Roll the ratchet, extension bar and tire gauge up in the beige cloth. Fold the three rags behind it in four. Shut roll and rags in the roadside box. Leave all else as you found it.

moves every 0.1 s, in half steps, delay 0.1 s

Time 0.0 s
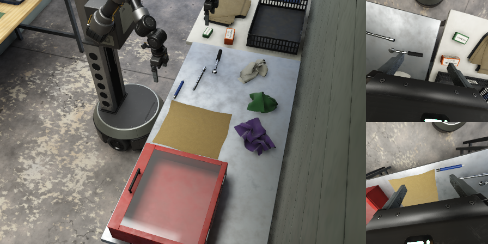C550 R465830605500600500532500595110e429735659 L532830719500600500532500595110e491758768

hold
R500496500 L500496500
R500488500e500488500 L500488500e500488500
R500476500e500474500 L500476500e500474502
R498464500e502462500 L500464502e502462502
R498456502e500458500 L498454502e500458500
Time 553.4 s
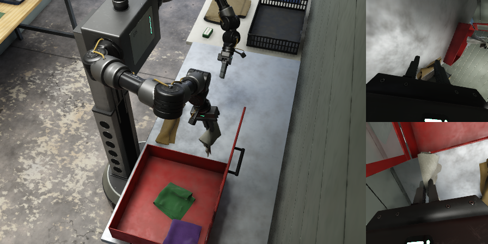C550 R523826507526596491409528531008e482731464 L544855621475564428479423439037e533763708

R472502431498500496500e439518442
R472504431498500496500e434508446
R474506429498500496500
R474510431498500496500
R478522436499502494500
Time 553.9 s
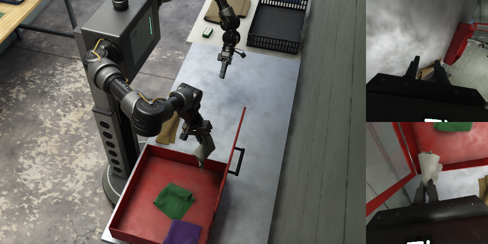C550 R515827489529595490410531531008e465734449 L544855621475564428479424439037e533763708

R481538444497500494500
R487554463497500494500
R494564481
R498568496498500496500
R502564502e504542500
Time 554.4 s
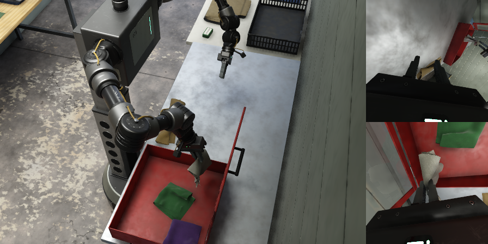C550 R511838477534593488412536530008e454744442 L544854621476564428479424439037e533763708

R502548504e506532505
R500532504e506520505
R500516504
hold
hold
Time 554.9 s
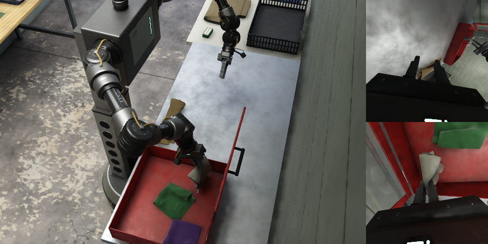C550 R511849477535593488412537530008e455752443 L544854621475564428479424439037e533763708

hold
R500500500
hold
hold
hold
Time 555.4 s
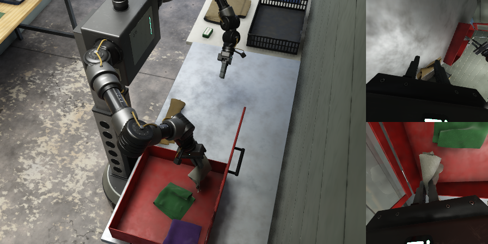C550 R511849477535593488412537530008e455752443 L544854621475564428479423439037e533763708

hold
hold
hold
hold
hold
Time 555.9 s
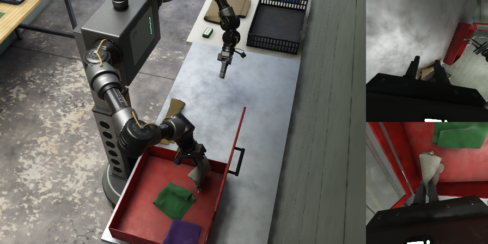C550 R511849477535593488412537530008e455752443 L544854621475564428479423439037e533763708

hold
hold
R463496515503500506500
R448494524503500508500
R543500492495500484500e500512500
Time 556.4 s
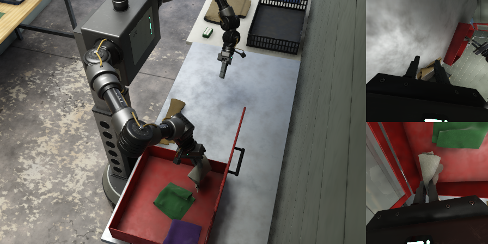C550 R509849478534594489412535530008e454751443 L544854621475564428479423439037e533763708

R647514455486500455500e509538509
R612538462484500454500
R521562490487500467500
R459572510492500475500e434592492
R442572517494500475500e420606497
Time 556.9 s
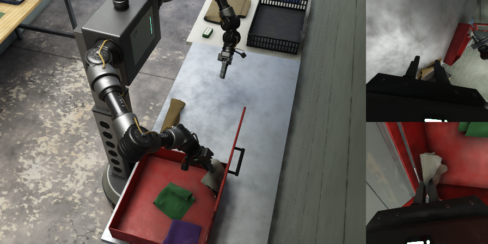C550 R524856474556581481423559526008e452762443 L545855621475564428479423439037e533763708

R442572515494500477500e433604510
R449576512492500479500e454598524
R463566511493500485500e465582527
R469550509497500492497e474558522
R477530506500500500500e485528511
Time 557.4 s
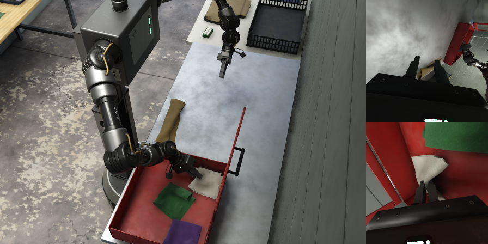C550 R511875478568569477434572522008e438787447 L544854621476564428479424439037e533763708

R477524506502500504500e494510503
R486514503502500504500
hold
hold
hold
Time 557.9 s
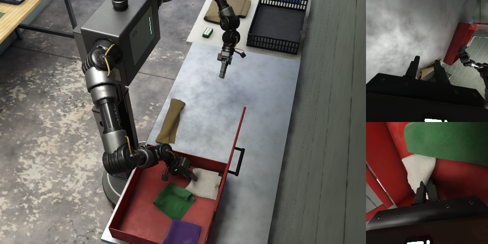C550 R507881479567570477433571523007e436790448 L544854621475564428479424439037e533763708

hold
hold
R500500500500500500506
hold
R502498502
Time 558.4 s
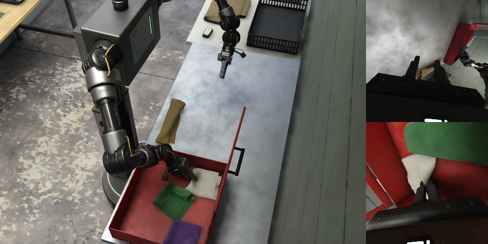C550 R507881479567570477433571523007e436790448 L544854621475564428479423439037e533763708

hold
R500498500500500500509
R498498500
R496500502
R492498501
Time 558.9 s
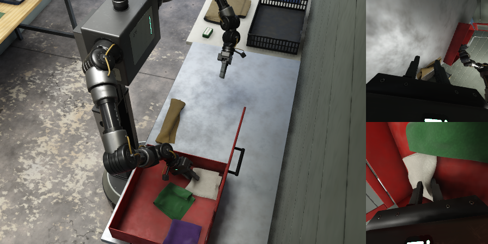C550 R507880480567570477434571523021e436790448 L544854621475564428479423439037e533763708

R490498503
R486498505
R479498506
R475496508502500502500
R473494510502500504500
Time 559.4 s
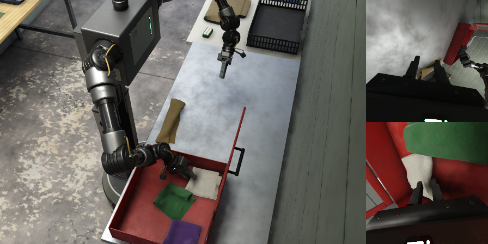C550 R504880481567571477433571523022e435790448 L544854621475564428479423439037e533763708

R471492509501500506500
R469490509503500510503
R471484509505500514500
R475474510507500517504e500456478
R483464509508500521500e516438475
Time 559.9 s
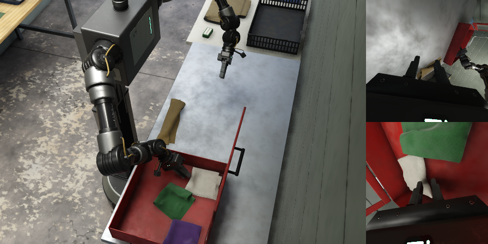C550 R496877483561576479428565525025e431787445 L544854621475564428479423439037e533763708

R490458505508500523506e526434478
R496452502508500523500e543430486
R498448498508500525500e567422494
R502442496508500527508e570428502
R505438494508502529500
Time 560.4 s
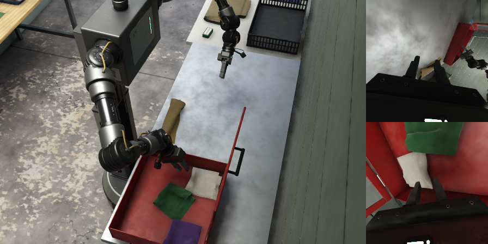C550 R494866485547587486417549528032e439770440 L544854621475564428479423439037e533763708

R505442494506502527500
R503462494502502518500
hold
hold
hold
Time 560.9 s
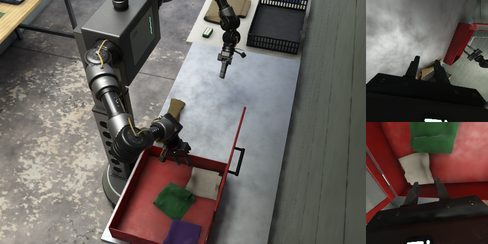C550 R494854484531595489411533531040e449758441 L544854621475564427479423439037e533763708

hold
R501500494500492502500
R501500488498484504500
R502500480497478508500
R500500476497472510503
